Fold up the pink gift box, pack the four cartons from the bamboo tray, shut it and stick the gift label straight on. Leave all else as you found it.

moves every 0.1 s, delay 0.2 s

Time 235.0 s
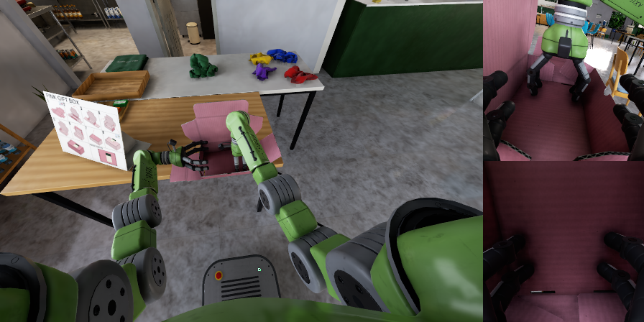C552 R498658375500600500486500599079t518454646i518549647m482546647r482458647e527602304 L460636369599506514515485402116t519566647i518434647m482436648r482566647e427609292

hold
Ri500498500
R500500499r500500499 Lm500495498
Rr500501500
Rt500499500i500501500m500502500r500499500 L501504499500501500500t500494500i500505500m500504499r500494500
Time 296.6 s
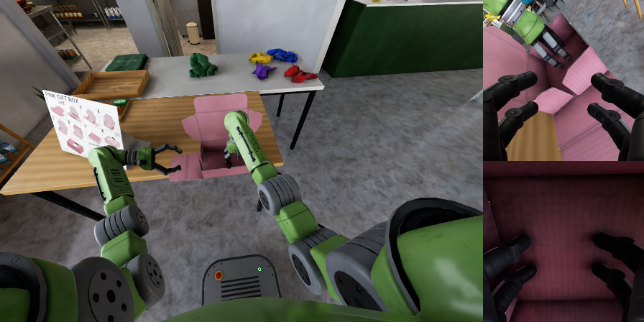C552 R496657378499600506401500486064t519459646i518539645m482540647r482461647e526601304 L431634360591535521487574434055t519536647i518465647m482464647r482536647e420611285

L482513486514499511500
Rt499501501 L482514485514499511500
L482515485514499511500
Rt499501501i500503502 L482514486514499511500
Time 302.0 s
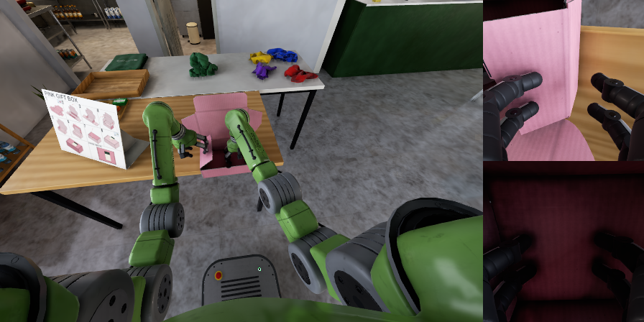C552 R496656378498600505401499486063t519460646i518539646m482540647r482461647e526599304 L453632372522594528403524493049t519536647i518470645m482464647r482536647e445613290

L509518502i500492501
Rt499498501 L503510501
hold
Ri500510502 Li500499500
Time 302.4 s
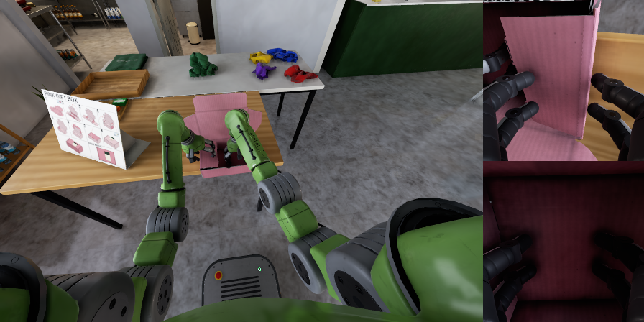C552 R496656378498600505401499486063t519460646i518540646m482540647r482461647e526599304 L459640373522594527403525493058t519536647i518461647m482464647r482536647e447618289

Li500501500
L500497500499499502500t500494500i500505500m500505500r500494500
L498489498496498505500t500490500i500511500r500490500
L498494498494497508500t500499500i500512500m500505500r500495500
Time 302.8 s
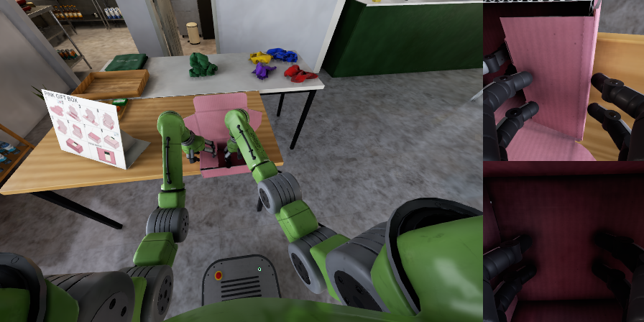C552 R496656378498600505401499486063t518460647i518540646m482540647r482461647e526599304 L458640373522594527403525493060t519536647i518460647m482464647r482536647e447618288

L499511501492498510500i500512500m500506500r500495500
Ri500511502 L500525502492498510500i500506500m500506500r500496500
L500529502493498510500t500502500i500506500r500499500
Rt500497501 L499527502494499508500t500498499i500502499m500502499r500498499
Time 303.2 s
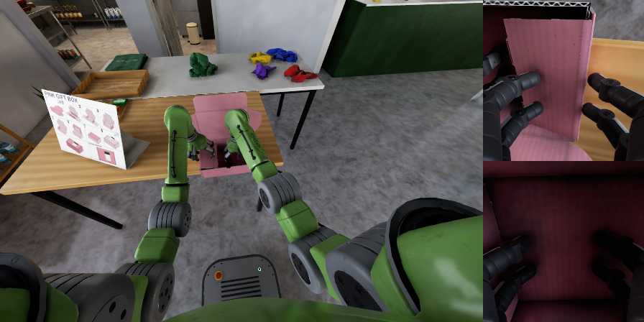C552 R496656378498600505401499486063t518461647i518540647m482540647r482461647e526599305 L457641372510598519402512488049t519533647i518468647m482471647r482529647e449614291

L498523502494499506500t500494499i500507498m500506498r500493498
L497519501495499504500t500493499i500508498m500507498r500491498
L497514500495500501500t500494499m500507498
L498509501t500494499i500507499m500507499r500492499
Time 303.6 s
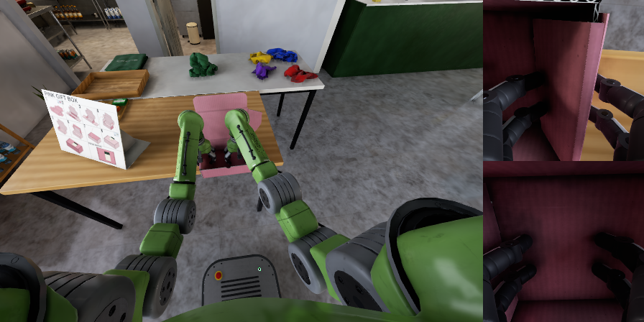C552 R496656378499600505401499486063t518461647i518540647m482540647r482461647e526599304 L456651372499599510401501485040t519530646i518474646m482476646r482525646e452615294

Rt499496501 L498505501t500494499i500507499m500508499r500492498
L498503500499500500500i500506499m500507499r500492498
L499500500t500502501i500493502m500492502r500506501
Rt500496500 Lt500503502i500491503m500489503r500508503
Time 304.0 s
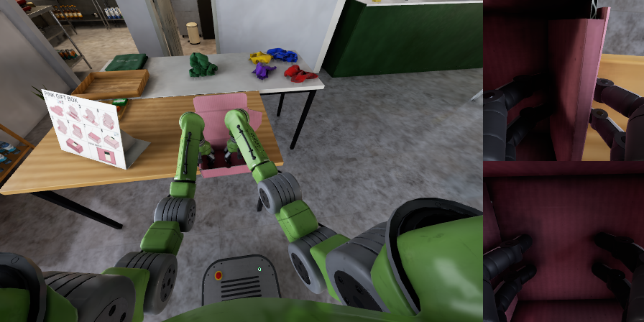C552 R496656378499600505401499486063t518461647i518540647m482540647r482461647e526599304 L455654372499600507401500485026t519523645i518481645m482482645r482520645e452615295

L500500501i500490502m500489502r500509502
Li500494501m500493501r500503501
hold
Lr500498499
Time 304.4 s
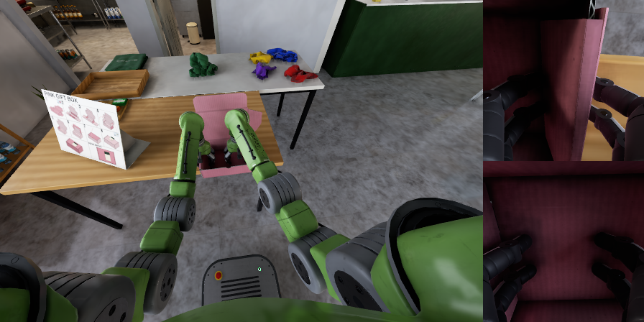C552 R496656378498600505401499486063t519460646i518540647m482540647r482461647e526599304 L455653372499600506401500485037t519525647i518472647m482472647r482527647e452614295

Rt499496501 Li500501501m500503500
Ri500512501 Li500502500m500504499r500499500
L499502500i500503500m500505499
Li500504499
Li500504499m500505499
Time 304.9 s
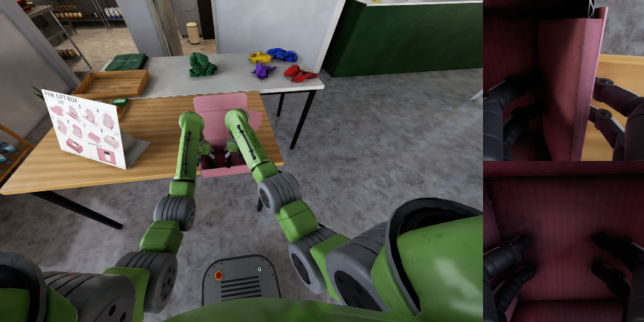C552 R496656378498600505401499486063t518460646i518540647m482540647r482461647e526599304 L455653372499600506401500485039t519525647i518470648m482471647r482526646e452614295

Li500504500
Li500504500
Rt500495501 Li500504500m500504500
Li500504499
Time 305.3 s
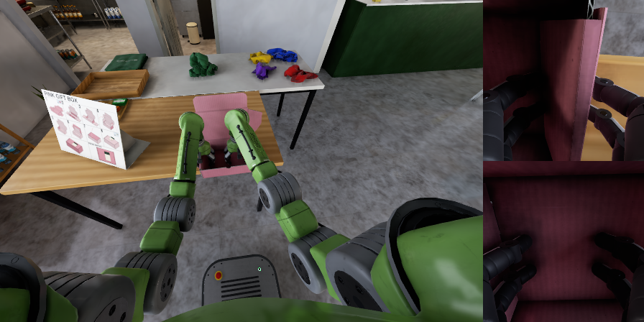C552 R496656378499600505401499486064t518461646i518540646m482540647r482461647e526599304 L455654372499600506401500485037t519525647i518472647m482473647r482526647e452615295

hold
hold
L499500501t500498500i500503499m500503499r500498500
Rt499494501 L498500501t500495500i500502500m500501500r500494500
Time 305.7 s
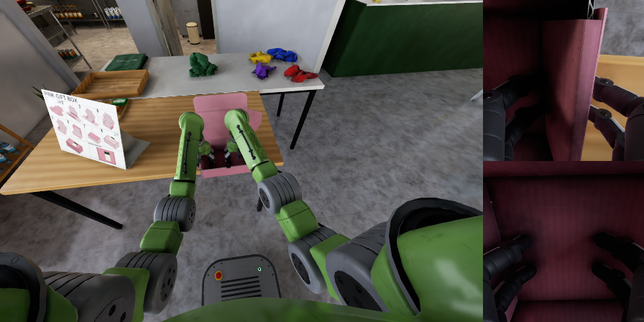C552 R496656378499600505401499486064t519461647i518540646m482540647r482461647e526599304 L455654372499600506401500485035t519525647i518474647m482475647r482526647e452615295

L497500500t500495500i500501500
Lt500495500r500494500
Ri500512502 L498499500t500495500r500494500
Lt500495500r500494500
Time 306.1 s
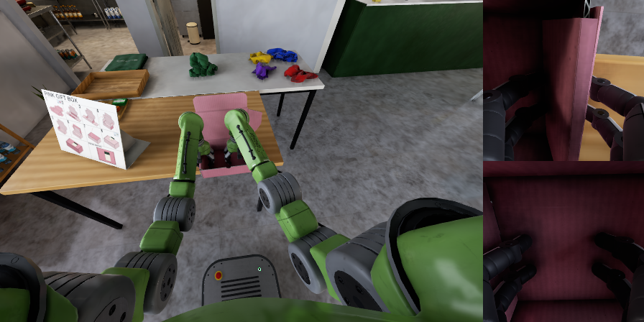C552 R496656378499600505401499486064t518461647i518540646m482540647r482461647e526599304 L455653372499600506401500485031t519521647i518474647m482475647r482522647e451614295

Lt500495500r500494500
L499500501t500499500r500494500
Lt500495498i500510497m500510497r500492497
Lt500485493i500525491m500525491r500479490
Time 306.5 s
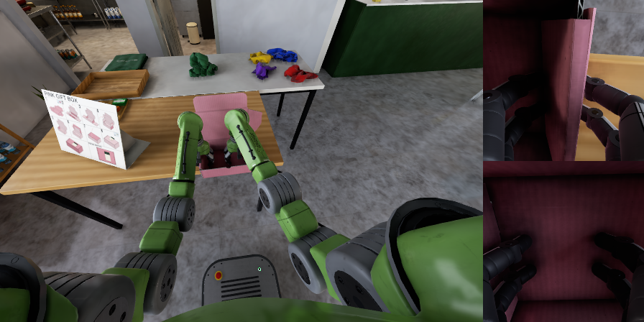C552 R496656378499600505401499486064t518460647i518540646m482540647r482461647e526599304 L454653372499600506401500485026t519516647i518474647m482474647r482516647e451614295

Lt500476488i500536483m500536483r500467480
Lt500475486i500535482m500535482r500464477
L502498501i500528486m500529485
Ri500514502 Lt500478488i500522489m500524488r500468479
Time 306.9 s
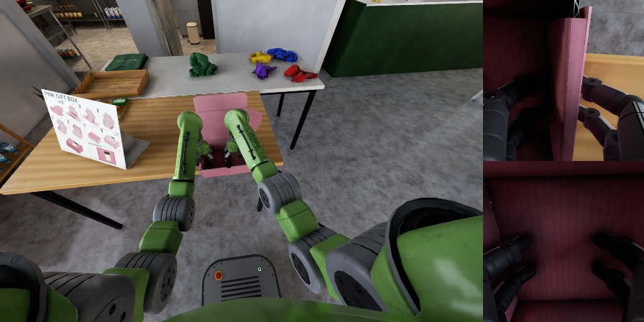C552 R496656378499600505401499486064t518460647i518539646m482540647r482461647e526599304 L454653372499600506401500485012t519512645i518483645m482483645r482511646e451614295

L503496501500501496500
L503495502500501492500
Ri500515501 L502495502500501490500
Rt500496500 L502496501501501490500
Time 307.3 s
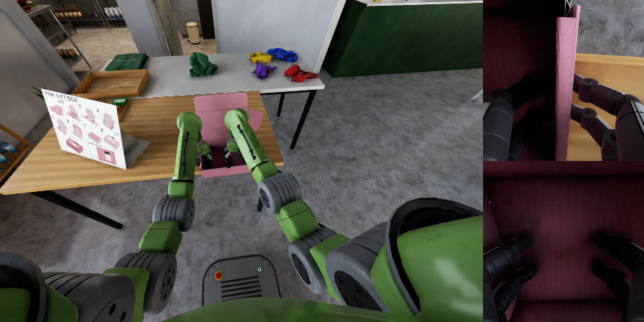C552 R496656378499600505401499486064t518459647i518539647m482540647r482461647e527599304 L453653371501600505401501485003t519508644i518489643m482489643r482508644e451614295

L502496501502501490500
Ri500516501 L503496501502500493500
L504496501500500502500
L506496502498500510500
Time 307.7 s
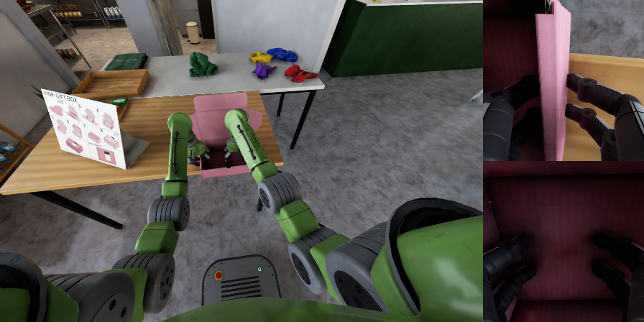C552 R496656378499600505401499486064t519459646i518539646m482540647r482461647e527599304 L453653371514599506402514487003t519508644i518488644m482488644r482507644e447614294

Rt499496501 L507496502498500514500
Ri500516502 L507496502498499514500
L506497501498499512500
Ri500516502 L506497502499500511500
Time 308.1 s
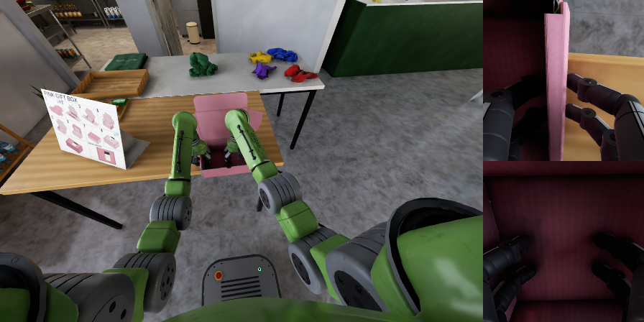C552 R496656378498600505401499486064t519460646i518539646m482540647r482461647e527599304 L453653371503600504401503486003t519508644i518488644m482488644r482507644e450613295

hold
L504497501500500502500t500478487m500524488r500468479
Rt499496501i500517501
hold
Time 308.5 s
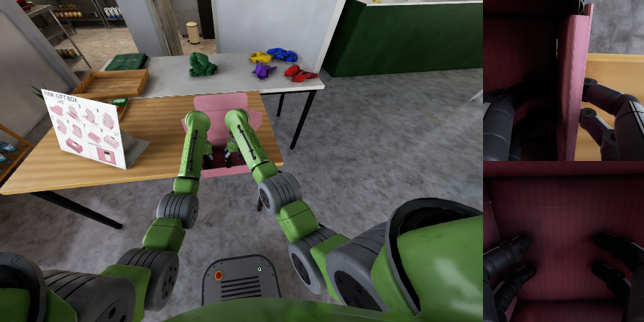C552 R496656378498600505401499486064t518460646i518539646m482540647r482461647e527599304 L453653371488599502402488486003t519508645i518489643m482489643r482508645e454613297

L501500500
Rt499496501
hold
hold
L500500500
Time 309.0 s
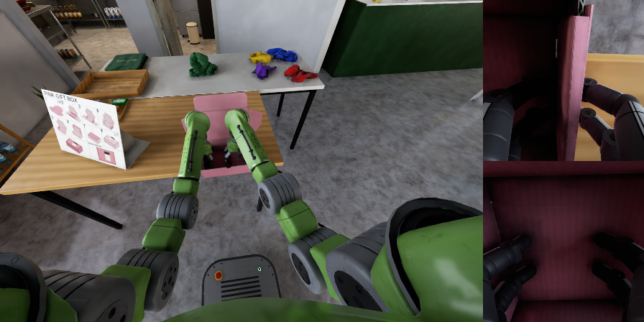C552 R496656378499600505401499486064t518461647i518540646m482540647r482461647e526599304 L453653371488599503402488486003t519508645i518489643m482489643r482508645e454613297

Lt500477486i500522490m500523489r500467478
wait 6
Rt500495500
Lt500487493i500513495m500514495r500480490
Lt500499500i500502500m500502500r500498500
Lt500501500i500499500m500499500r500501500
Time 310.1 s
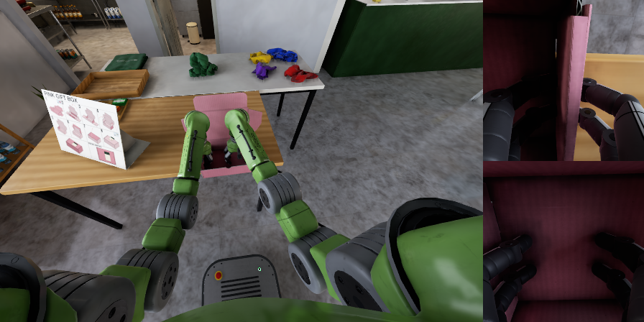C552 R496656378499600505401499486064t518461646i518540646m482540647r482461647e526599304 L453653371488599503402489486003t519508645i518489643m482488643r482507645e454613297

Ri500517502 Lt500501500i500499500m500499500
Lt500501499i500498500m500498500r500501499
Lm500499500
hold
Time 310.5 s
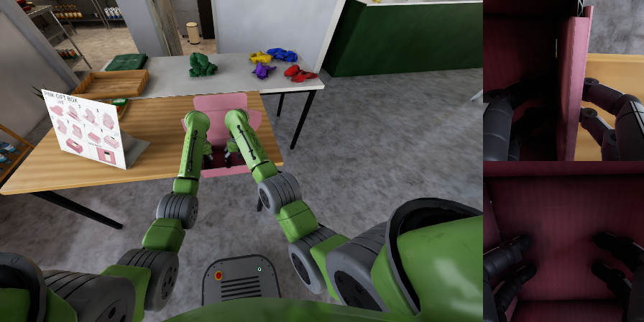C552 R496656378498600505401499486064t519460646i518540646m482540647r482461647e526599304 L453653372488599503402488486007t519510646i518487644m482486644r482510646e454613297

L499501501r500500499
L500500501500500499500
Rt499496501 L502498501500500498500
Ri500518501 L503496501500500496500m500501499
L502496501501500495500i500502500r500499500
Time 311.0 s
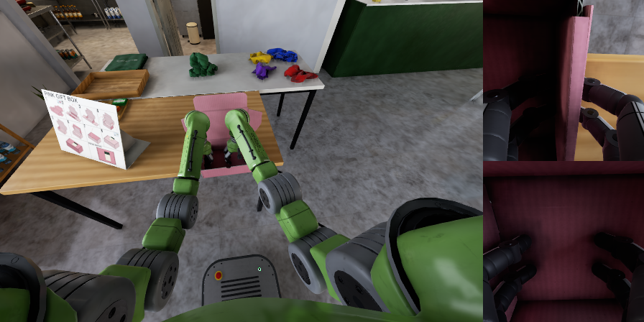C552 R496656378498600505401499486064t519460646i518540647m482540647r482461647e526599304 L453653372488599502402489486009t519511645i518485644m482485644r482511645e454613297

L501496501501500496500i500503500m500502500
Lt500498499i500504499m500503500r500497499
Lt500497499m500503500
Lr500496499
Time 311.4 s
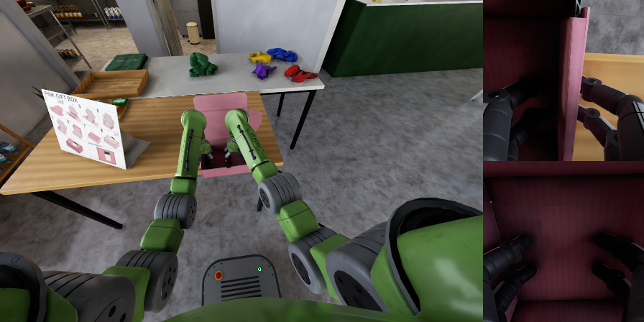C552 R496656378498600505401499486064t518460647i518540647m482540647r482461647e526599304 L454652372494600503401494485010t519513645i518487644m482486643r482513646e453612297

Ri500518501 Li500501500
Rt500503501i500500501m500495500r500505500 Lt500498498i500499500m500499500r500497499
Rt500510500i500491500m500489500r500511500 Lm500499500
Rt500512500i500488500m500488500r500512500
Rm500488500r500512500 Lm500501500r500497498
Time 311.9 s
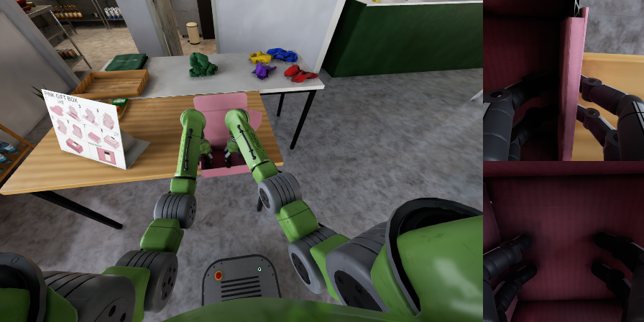C552 R496656378498600505401499486063t518460647i518540647m482538647r482462647e526599304 L454652372494600503401495485008t519513645i518488644m482488644r482512646e452612297

Rt500512500m500487500r500512500 Lm500501500
Rt500512500m500493500r500510500 Lt500497499
Rt500513500i500500501m500494500r500505500
Rt500513500m500496500r500504500
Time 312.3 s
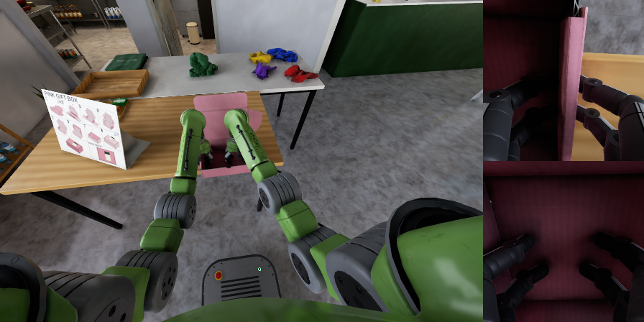C552 R496656378499600505401500486059t519464647i518539646m482523647r482477647e526599304 L454652372494600503401495485009t519512644i518488644m482488644r482512645e453612297

Rt500513499r500502500
Rt500514499i500499500
Rt500509498i500494500m500495498r500505498 L501500501r500496498
Rt500517495i500477497m500480492r500519492 Lt500497499
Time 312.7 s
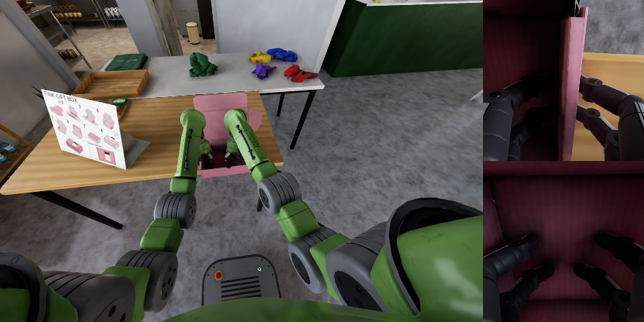C552 R496656378500600505401501485058t519468648i518542646m482518647r482482647e526599304 L454652372494600503401495485009t519512645i518488644m482488644r482512645e452612297

Rt500527490i500462491m500468483r500532483
Rt500529489i500457488m500468481r500532482
Rt500520492i500461488m500477486r500524486 Li500501500
Rt500508498i500481496m500480489r500520489 Lt500499500r500499500
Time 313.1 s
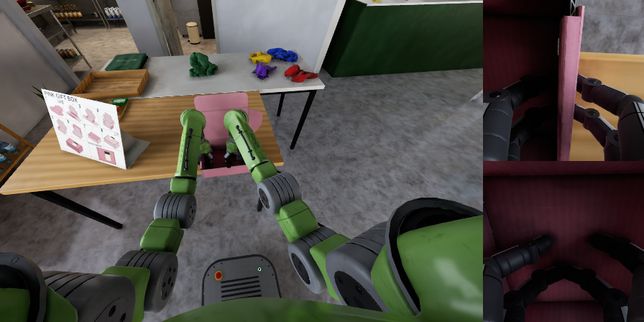C552 R495657377498600505401499486023t519488641i518527642m482505642r482495641e526599304 L454652372494600503401495486008t519511644i518487644m482487644r482511644e453612296

R504502498t500487508i500513509m500513506r500486506
R503501498t500486508i500510508 Lm500502499
R502502498t500486508i500510507 Lt500499500r500499500
Rt500487506i500510506m500509503r500491503 Lt500500499i500502499
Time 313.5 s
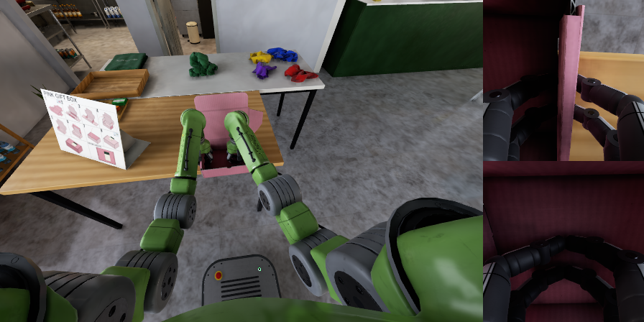C552 R496657377499600506401500486000t519494641i518509641m482508643r482492643e526600302 L454652371494600503401495486008t519511644i518487644m482487644r482511644e453612296

Rt499488505i500510505m500507502r500494502 Lt500500499r500499500
R502506498t499487504i500511504r500495501 Lm500502499
R501500500500500500500t499487504i500511504 Lr500499500
Rt500487504i500512504r500499500 Lt500499500
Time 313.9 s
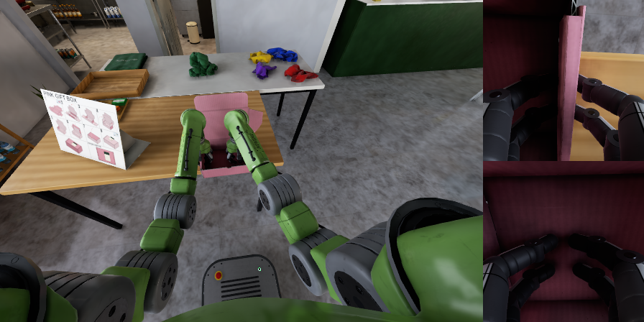C552 R496656377499600506401500486010t519487645i518513645m482518647r482482647e526600303 L454652371494600503401495486008t519512644i518488644m482487644r482511645e453612296

Ri500510503m500499500r500502500 Lm500502499r500499500
hold
Rt500496501i500506501m500498499 Lt500499500i500502500
Rt500498500i500505501
R500496497t500499500 L500497499
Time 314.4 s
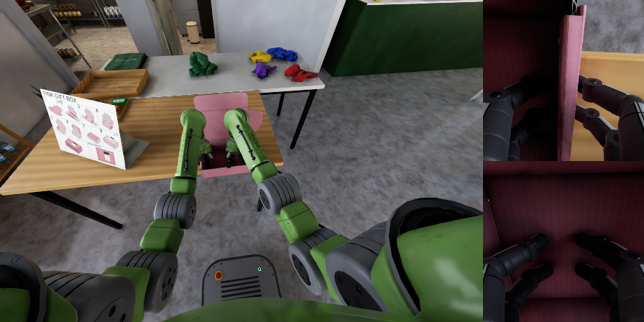C552 R496655377499600506401500486028t518477648i518520648m482520647r482481647e526599303 L454652371494600503401495486008t519512644i518488643m482488644r482512645e453612295

R500484497t500501500i500503501 L500494499m500502499
R500473498t500504499i500498499 L500492498500500499500
R501470497t500505498i500495498 L499492497
R507468499499500499500t500504498i500494498 L499487498500500499500t500498500
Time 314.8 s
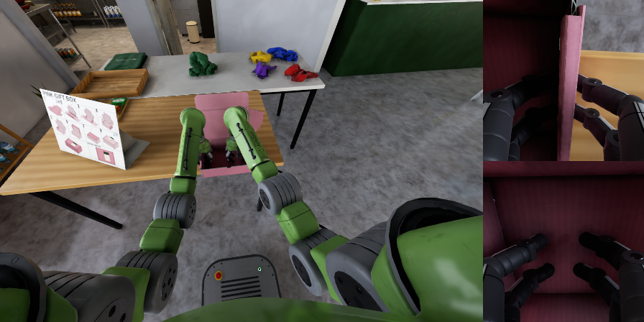C552 R496651376499600506401500486032t518477648i518524649m482518646r482481647e526598302 L454650371494600503401495486008t519512645i518488644m482488643r482512645e453611295

R517465502t500503499 L500480499500500498500
R529469506499500498500 L500474500i500502499m500503500
R540482509498500497500 L500473499500500498500t500498499
R541492509498500497500 L497475500
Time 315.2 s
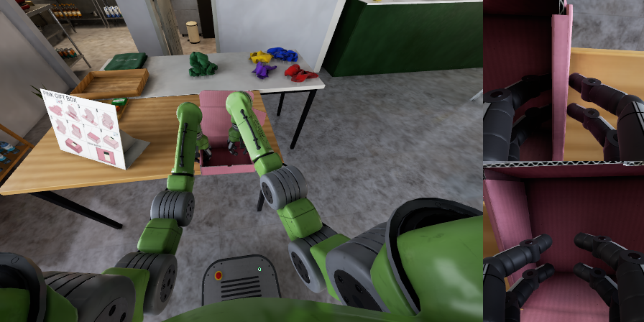C552 R501637377500600505401501486021t518482646i518519647m482518646r482482647e527591303 L454644371497600503401497486007t519511645i518488644m482488643r482511645e452608296

R534496507499500497500 L492480501499500501500m500503499
R522502504 L491489501498500503500t500499499i500502498m500503498
R510509501 L492500501
R503510499500500499500 L495506500499500502500
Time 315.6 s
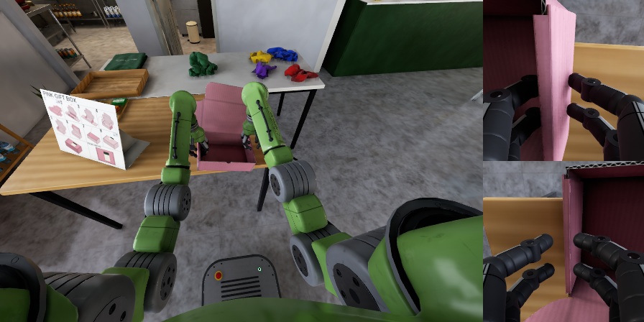C552 R516634381504600503401504486020t518482646i518518647m482518646r482482647e532587305 L451634371497600502401497486007t519511645i518488644m482487645r482511645e451600297

R501507499 L498506499m500503498r500500499
R500505499 L500504499
R500504499 L501503499m500503498
R500503499 L501503499
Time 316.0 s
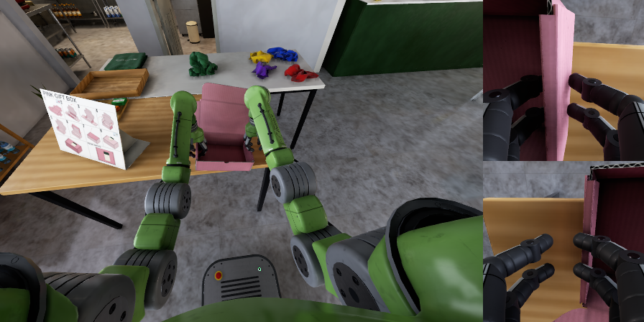C552 R518637381505600503401505486020t518482646i518518647m482518646r482482647e534589305 L450637372494600501401494486008t519512644i518488643m482488644r482512645e451600298

R500503499 L501503499m500503499r500499500
R500504499 L501503499
R500505499i500502501 L501504499t500497499i500501500
R500505498m500501501 L501503499r500498500
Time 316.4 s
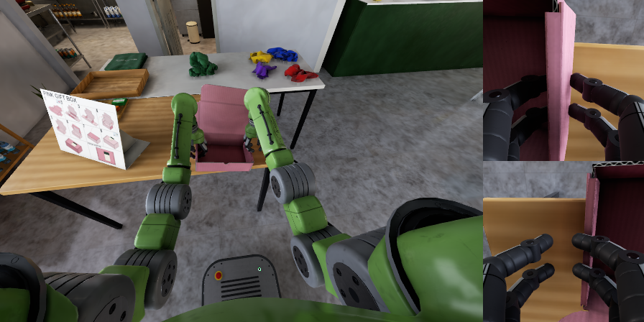C552 R518638381505600503401505486018t518482646i518516646m482517646r482482647e534590306 L450638372494600501401494486008t519513645i518489643m482489643r482513645e451601299

Rm500502501 Lm500502500r500497500
Ri500504501 Li500500501
Ri500505502m500503502 Lt500495498m500501500
Ri500506502m500504502 Lr500496499
R500501498
R500496498i500506502
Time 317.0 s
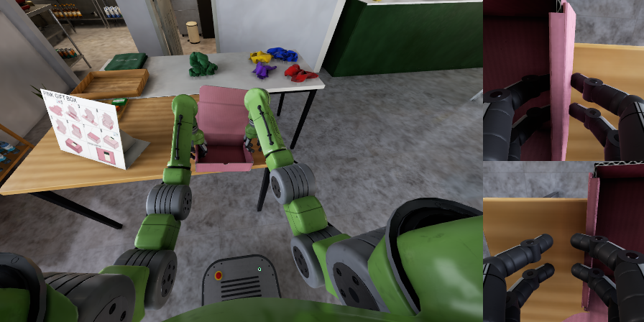C552 R518639381504600503401505486017t518482646i518515646m482516646r482482647e534590306 L450639372494600501401494486009t519513645i518488644m482489644r482513646e451602298

R500491499i500506502m500504501 L502504499501500499500t500495498r500496499
R500487499 L502510499501500498500t500495498
R500489498i500504501m500501500 L501514498501500498500t500495498m500501499e499507498
R499494498i500499499m500499499 L501515498501500498500i500500499e499507497
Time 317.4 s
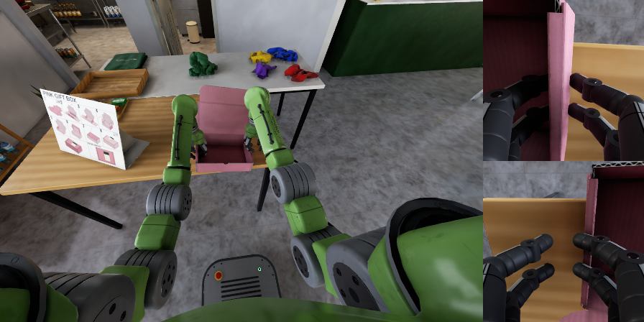C552 R518637381505600503401505486020t518482646i518519647m482519647r482482647e534589305 L450640372495600501401495486007t519512644i518488644m482488644r482512645e451603298

R500498499i500497498m500498499 L501515498
L501516499501500498500t500497499i500501499r500497499
Ri500498500 L501514499t500498499
Ri500499500 L501511498501500499500r500498498
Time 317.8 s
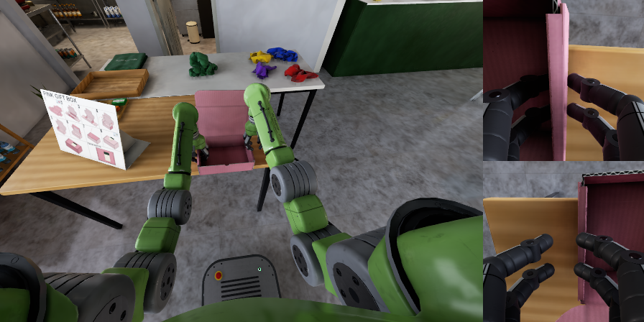C552 R518635381505600503401505486022t518482646i518520647m482519647r482482647e533588306 L450647372497600502401498486007t519510644i518487644m482488643r482511645e450607296

L501507498501500499500t500499499i500502499
Li500503499
L500500499m500502500
Lt499500500
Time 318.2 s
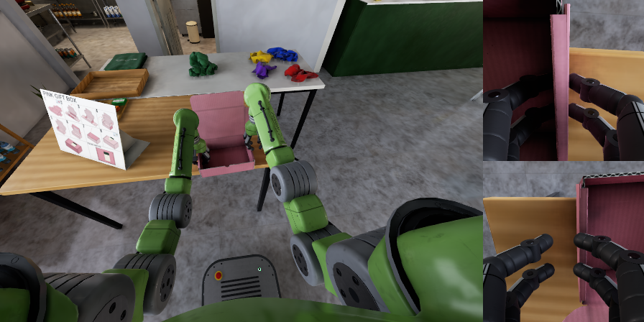C552 R518635381505600503401505486020t518482646i518518647m482518647r482482647e533588306 L451652371499600503401500486007t519509644i518487644m482488643r482511644e450610295

Lt499500500i500503500r500499500
Lt500501500
Li500504500
R500498499
hold
Lt500500501i500503499
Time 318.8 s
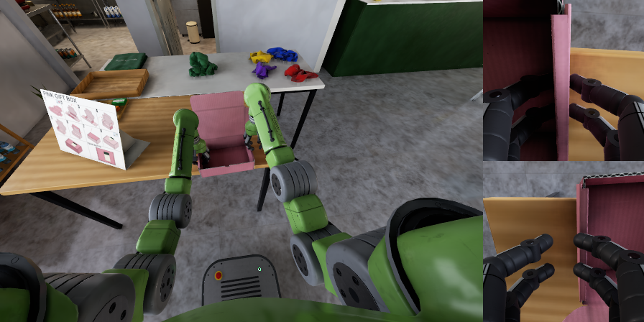C552 R518635381505600503401505486020t518482646i518518646m482518647r482482647e533588306 L451652372500600503401500486007t518511644i518487644m482488644r482512645e450610295

Lm500501500
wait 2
R497500502500499500500 Lt501501500i500501499m500499500r500501500
R494501505 Lt501511501i500492500m500490501r500511501
R493501506500498500500 Lt500514501i500488501m500486502r500515501
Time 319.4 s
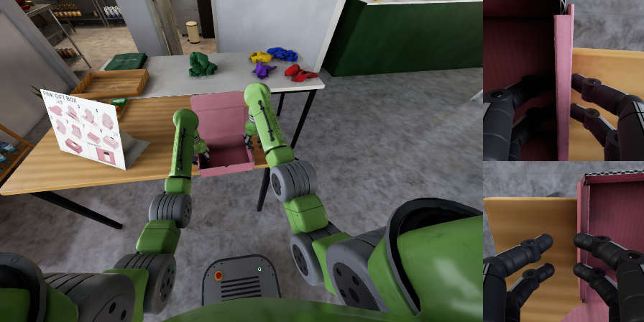C552 R518634381505600503401505486020t518482646i518518646m482518647r482482647e533587306 L451652372500600503401500486007t518512645i518488644m482488644r482512645e450610295

R494501506500498500500 Lt500511501i500487502m500488502r500514501
R496502503 Lt499505501i500492502m500494502r500506501
R499504500
R500505499 Li500499501
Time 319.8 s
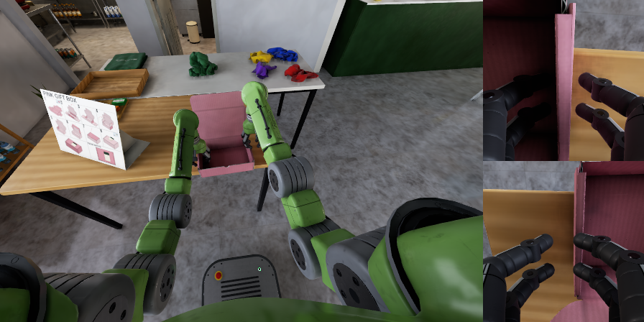C552 R515635384505600502402505484020t518482646i518518646m482518647r482482647e532587309 L451652371500600503401500486029t519524646i518479645m482477645r482524646e450610295

R500505499
R500504499
R501506499
R501507499i500501501
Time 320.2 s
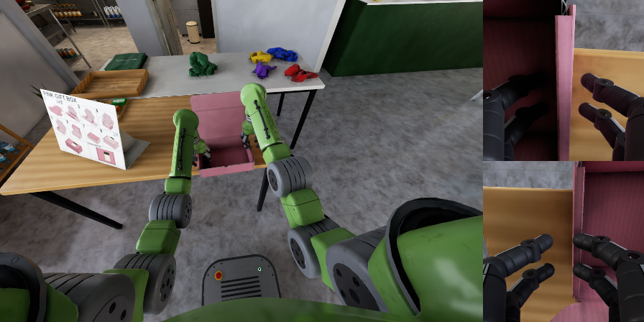C552 R515637385505600503402505483019t518482646i518518646m482518646r482482647e532588309 L451652372500600504401500486034t518525646i518475646m482475647r482525646e450610295

R501509499i500502502
R502510499m500502501
R502511499m500503502
R502512499i500505503m500504502
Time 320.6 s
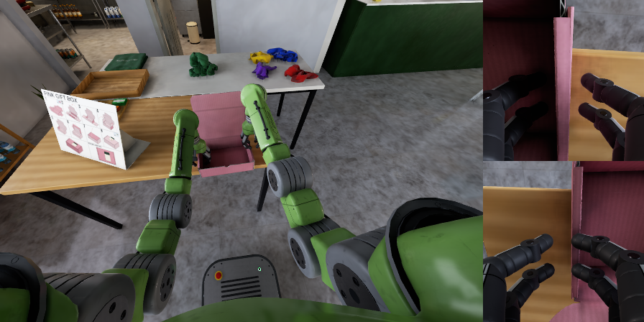C552 R515637385504600503402505483018t518482646i518516645m482516645r482482647e532588310 L451652372500600504401500486034t518525646i518475646m482475647r482525646e450610296

Ri500506504
Ri500507504m500506503
Ri500508504m500507503
Ri500509505m500508503
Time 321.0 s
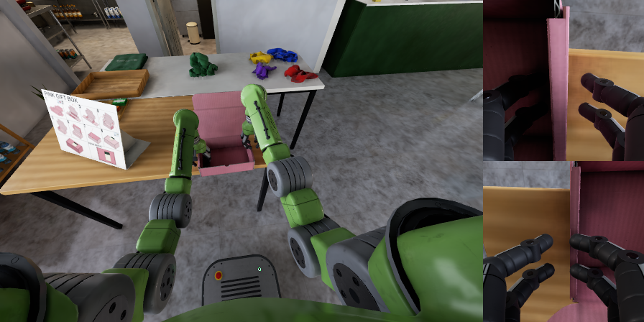C552 R515637386504600503402504483016t518482646i518514644m482514645r482482647e532588311 L451652372500600504401500486034t518525646i518475646m482475647r482525646e450610296

Ri500510505m500508503
Rm500509504
Ri500510505 L501499500
Ri500510505m500509503
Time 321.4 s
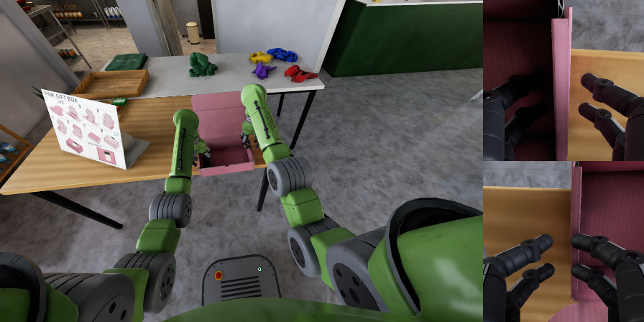C552 R514637386504600503402504483018t518482646i518516645m482516646r482482647e532588311 L451652372500600504401500486034t518525646i518475646m482475647r482525646e450610296

Ri500510505m500509503 L501500501
Ri500510505
Ri500510505
Ri500511505m500509503
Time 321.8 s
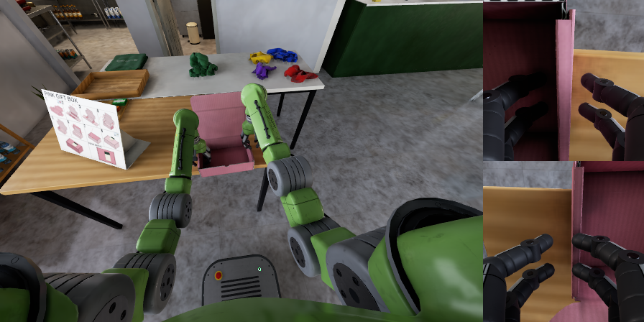C552 R515637386504600503401504483019t518482646i518517646m482517646r482482647e532588311 L451652372500600504401500486034t518525646i518475646m482475647r482525646e450610296

hold
hold
hold
Ri500511505
